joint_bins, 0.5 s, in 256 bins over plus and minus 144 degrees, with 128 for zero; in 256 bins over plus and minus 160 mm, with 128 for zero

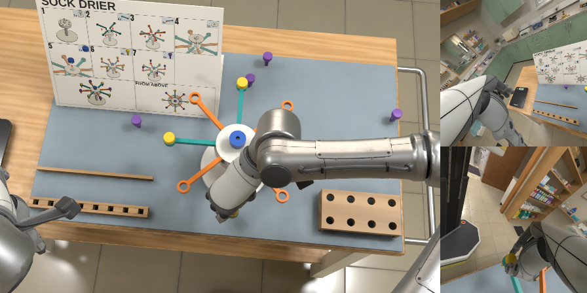R joints 21 91 -33 132 113 -53 -53, 414 -334 184, -1 1 -100, 2 100 1, 9, tips 15 32 134, 18 66 135, 7 48 68, -11 47 60. L joints 107 38 -65 96 -104 96 -100, 560 -50 482, 0 0 -100, -100 0 0, 104, tips 9 10 133, 25 -112 135, 6 -113 135, -11 -113 131. Torso joints 852. Base. Camera 258 -165 1165, 27 -23 -94, -64 -77 1

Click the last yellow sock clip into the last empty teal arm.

128 128 128 128 128 128 128 27 126 113 132 126 142 133 128 128 128 128 128 128 128 128 128 128 128 128 128 255 128 128 128 128 128 128 128 128 128 128 128 128 128 128 128 128
